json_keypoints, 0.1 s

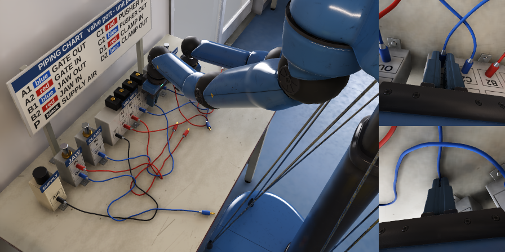R 561 -235 17, 17 -12 -98, 57 82 0, 2. L 599 -62 51, 18 0 -98, 0 100 0, 12. Base. Camera 42 733 1030, 29 -59 -76, -87 -49 4
{"right": {"points": [539.9, -220.2, 134.4, 554.3, -243.7, 17.1, 566.8, -225.6, 17.1]}, "left": {"points": [578.4, -61.7, 169.4, 599.6, -46.1, 51.2, 599.4, -77.8, 51.3]}, "base": [0.0, 0.0, 0.000]}

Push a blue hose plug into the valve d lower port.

{"right": {"points": [541.4, -220.0, 133.3, 556.2, -242.8, 16.0, 567.6, -226.4, 16.0]}, "left": {"points": [581.5, -61.7, 169.5, 604.8, -48.4, 51.8, 604.7, -75.6, 51.9]}}
